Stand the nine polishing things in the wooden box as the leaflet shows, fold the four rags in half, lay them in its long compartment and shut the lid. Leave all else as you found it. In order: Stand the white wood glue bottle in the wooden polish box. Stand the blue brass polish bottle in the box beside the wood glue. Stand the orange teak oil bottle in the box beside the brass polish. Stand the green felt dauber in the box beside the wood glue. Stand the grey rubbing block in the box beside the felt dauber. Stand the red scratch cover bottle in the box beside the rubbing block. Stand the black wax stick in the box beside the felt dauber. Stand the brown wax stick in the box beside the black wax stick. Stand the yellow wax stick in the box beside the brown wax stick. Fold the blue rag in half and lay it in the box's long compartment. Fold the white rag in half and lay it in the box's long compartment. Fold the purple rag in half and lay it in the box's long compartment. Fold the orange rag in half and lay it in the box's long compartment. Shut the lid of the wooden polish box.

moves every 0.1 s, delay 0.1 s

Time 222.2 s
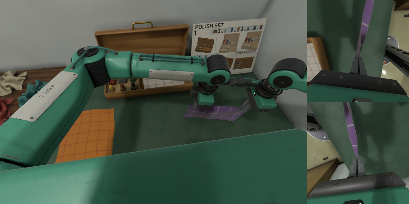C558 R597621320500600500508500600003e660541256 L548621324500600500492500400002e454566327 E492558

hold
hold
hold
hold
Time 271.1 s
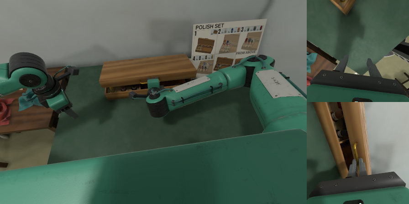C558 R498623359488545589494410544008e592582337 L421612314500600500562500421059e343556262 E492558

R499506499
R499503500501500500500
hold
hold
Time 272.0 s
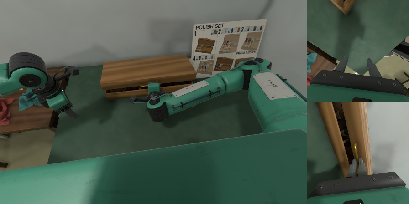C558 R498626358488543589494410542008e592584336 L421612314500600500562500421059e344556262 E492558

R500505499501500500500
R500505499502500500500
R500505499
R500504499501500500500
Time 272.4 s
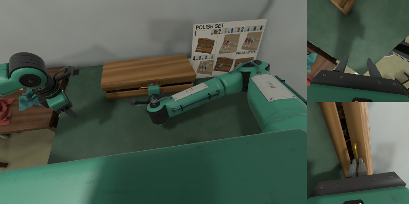C558 R498628358488541590494409541008e591586336 L421612314500600500562500421059e344556262 E492558

R500504499
R500505499501500500500
R500505499
R500504499501500501500
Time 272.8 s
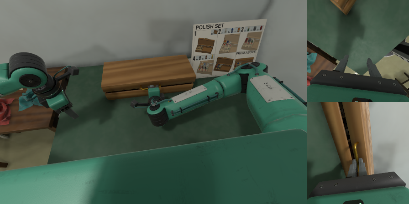C558 R498631357488540591494408540008e591588335 L421612314500600500562500421059e344556262 E492558

R500504499
R500504499501500500500
R500504499
R500504499501499500500
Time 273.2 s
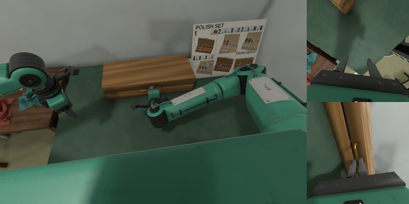C558 R498633357488539591494408538008e591589334 L421612314500600500562500421059e343556262 E492558

R500503499e499499501
R500503500501500501500e498499501
R500503500
R500505499501500500500
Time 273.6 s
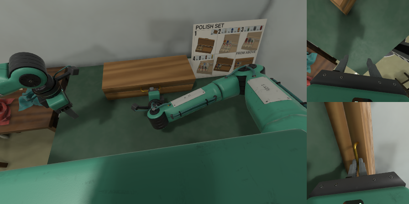C558 R498634357487537592495407537008e590589335 L421612314500600500562500421059e343556262 E492558

R501507499
R500500500
hold
hold
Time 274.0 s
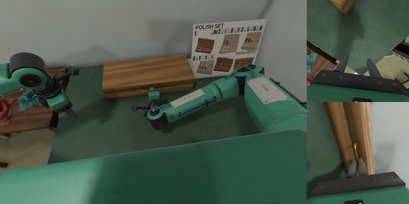C558 R498634357487537592495407536008e590590335 L421612314500600500562500421059e344556262 E492558

hold
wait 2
R501499499500500500500
hold
hold
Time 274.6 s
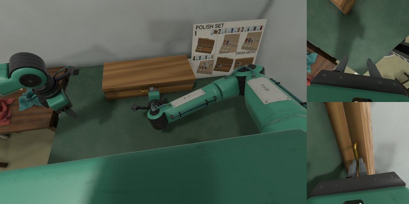C558 R498634357488537592495407536008e590590334 L421612314500600500562500421059e344556262 E492558

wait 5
R501499499500500500518
hold
hold
hold
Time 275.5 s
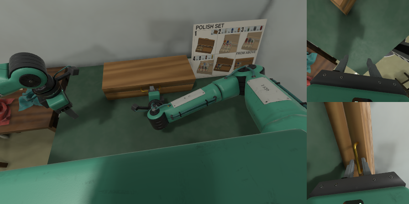C558 R498634357488537592495407536026e590590334 L421612314500600500562500421059e344556262 E492558

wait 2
R501498496 L501499499500500500508
R501497492 L501499499500500500514
R502495488
R504493484 L501499499500500500507
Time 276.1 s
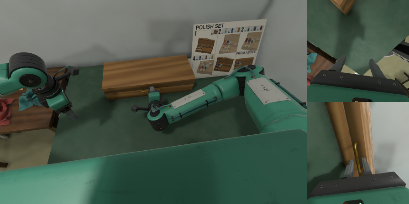C558 R498633354488537592495407536026e590590334 L421612314500600500562500421073e344556262 E492558

R506490479
R510487478498500500506 L501499499500500500506
R515484481494500500500e512492500
R520483485491500499518e519486500 L501499499500500500507
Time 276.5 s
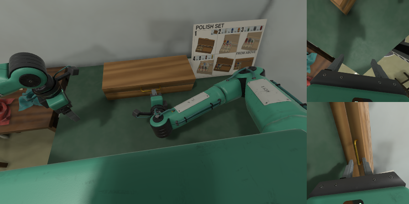C558 R503627345487541590494409541032e593590334 L421612314501600500562499421086e344556262 E492558

R524483491489500499500e526482497
R526483496487500498519 L501499500501500501506
R526483499486500498500
R526484499485500498519 L501499499500500500507
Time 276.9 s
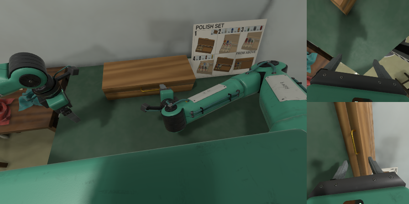C558 R513620343489558581492418557066e606581332 L421612314500600500562500421099e344556262 E492558

R526484498485500498500
R526484497486500499516 L501499499500500500504
R525484497487501499500
R524484498488501499508
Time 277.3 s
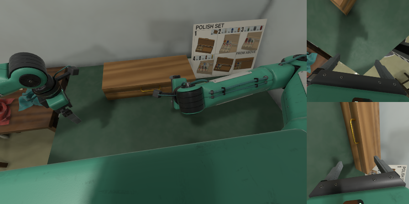C558 R524613342490574566490433574100e620571326 L421612314500600500562500421110e343556262 E492558

R521486500491500499500
R516489500493500499500
R511492500496500499500
R508495500498500499500e508491495 L500499499
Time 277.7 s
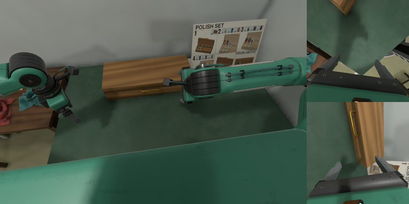C558 R532608342491581558489442581108e629564321 L421612314500600500562500421110e343556262 E492558

R504497499
hold
hold
hold
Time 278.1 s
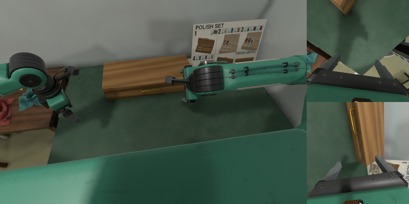C558 R533608342492582557489443581108e630562320 L421612314500600500562500421110e343556262 E492558

hold
hold
hold
hold
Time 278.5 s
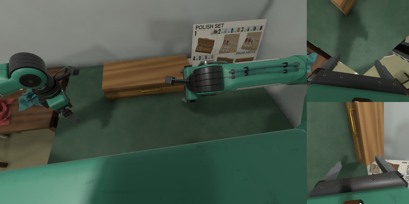C558 R533608342492582557489442581108e629563320 L421612314500600500562500421110e343556262 E492558

hold
hold
hold
hold
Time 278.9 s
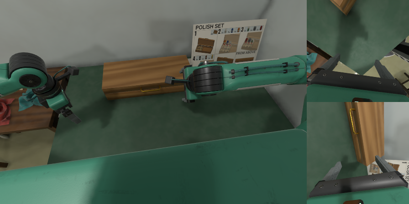C558 R533608342492582557489442581108e629563320 L421612314500600500562500421110e343556262 E492558

done
